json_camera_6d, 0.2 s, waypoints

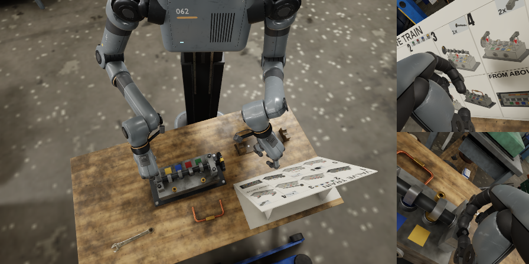R -169 162 909, 1 45 90, 26 86 -43, 0, tips 17 34 107, 25 58 110, 6 45 64, -13 42 56. L 248 101 865, 1 46 89, -76 -57 30, 11, tips 17 -27 108, 26 -65 109, 6 -44 75, -13 -40 67. Base. Camera 1819, 0 -43 -90
{"right": {"position": [-0.169, 0.162, 0.909], "rotation": [0.964, -0.241, 0.108, 0.264, 0.862, -0.432], "gripper": 0.000, "thumb": [0.017, 0.034, 0.107], "index": [0.025, 0.058, 0.110], "middle": [0.006, 0.045, 0.064], "ring": [-0.013, 0.042, 0.056]}, "left": {"position": [0.248, 0.101, 0.865], "rotation": [-0.647, 0.681, -0.342, -0.762, -0.573, 0.302], "gripper": 0.011, "thumb": [0.017, -0.027, 0.108], "index": [0.026, -0.065, 0.109], "middle": [0.006, -0.044, 0.075], "ring": [-0.013, -0.040, 0.067]}, "base": [0.000, 0.000, 0.000]}

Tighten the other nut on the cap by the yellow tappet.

{"right": {"position": [-0.170, 0.162, 0.909], "rotation": [0.961, -0.251, 0.114, 0.275, 0.864, -0.422], "gripper": 0.002, "thumb": [0.017, 0.032, 0.107], "index": [0.025, 0.059, 0.110], "middle": [0.006, 0.044, 0.064], "ring": [-0.014, 0.041, 0.056]}, "left": {"position": [0.247, 0.101, 0.865], "rotation": [-0.648, 0.681, -0.341, -0.762, -0.572, 0.303], "gripper": 0.011, "thumb": [0.018, -0.026, 0.108], "index": [0.026, -0.065, 0.109], "middle": [0.006, -0.043, 0.074], "ring": [-0.013, -0.040, 0.067]}, "base": [0.000, 0.000, 0.000]}
